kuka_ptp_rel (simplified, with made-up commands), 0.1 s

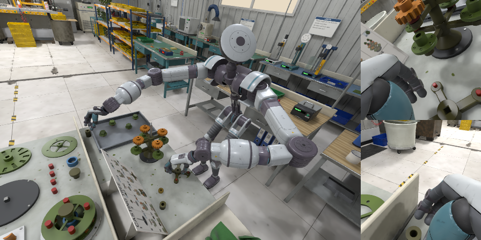R joints 105 33 -88 58 38 -70 126, 1034 -374 851, 45 10 -89, 20 -98 0, 42, tips 21 27 154, 34 89 155, 9 90 155. L joints 98 64 -87 109 73 -42 6, 699 242 824, 0 0 -100, -74 67 0, 51, tips 21 -22 153, 34 -93 155, 9 -94 154. Torso joints 422. Base. Camera 1133 719 1643, -53 -63 -57, -81 57 12

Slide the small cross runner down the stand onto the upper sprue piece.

R: PTP_REL {A1 -0.11, A2 -0.61, A3 0.06, A4 -1.38, A5 0.05, A6 0.64, A7 -0.46}
L: GRIP(51.5)
